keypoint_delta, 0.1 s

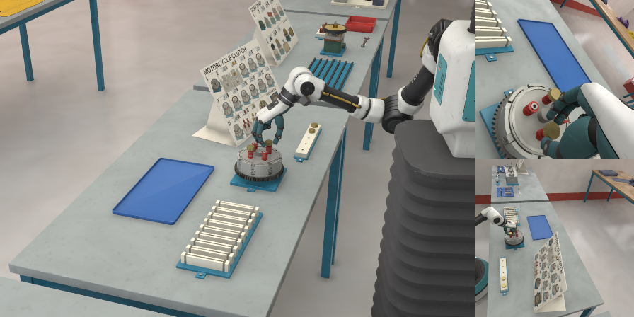R 108 926 1874, 1 100 1, -98 1 -22, 26, tips 16 27 124, 24 67 125, 6 67 125, -10 40 62, -22 40 56. Base. Camera 1054, 0 47 88, 100 -1 0

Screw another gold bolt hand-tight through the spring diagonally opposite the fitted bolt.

R501499502485500514513499479t500500500i500500500m500500500r500500502l500500501 B500500500
